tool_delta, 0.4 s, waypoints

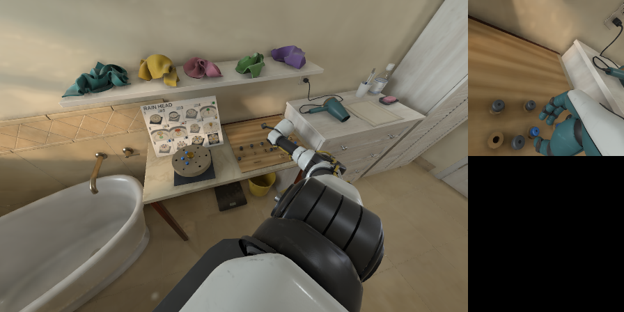R 260 658 695, 0 100 0, 34 0 94, 27, tips 15 26 125, 24 68 126, 6 68 125, -10 40 66, -21 39 60. Base. Head -47 48. Camera 1558, 0 75 67, 100 0 0

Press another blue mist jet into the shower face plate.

R501502526500500499483t500508500i499488500m501491500r500500499l501500500 B500500501 E502501
